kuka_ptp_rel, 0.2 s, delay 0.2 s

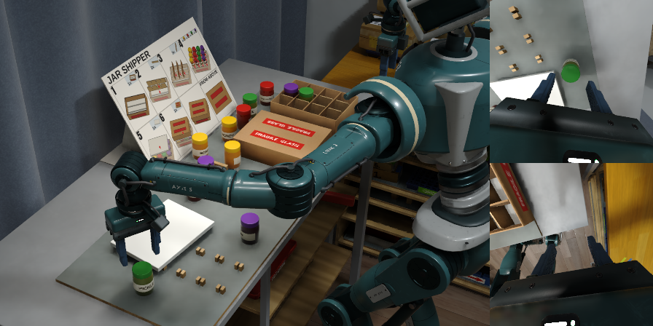R joints 120 66 -121 120 -82 81 35, 383 -290 125, 0 0 -100, 26 -96 0, 60. L joints 83 101 -83 69 92 -90 -46, 261 710 115, 1 0 -100, 25 97 0, 60. Torso joints 359. Base. Camera -685 1323 1120, 59 -57 -58, -70 -72 0

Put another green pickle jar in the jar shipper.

L: PTP_REL {A1 -1.22, A2 -0.13, A3 -2.45, A4 0.02, A5 1.47, A6 3.36, A7 0.00}
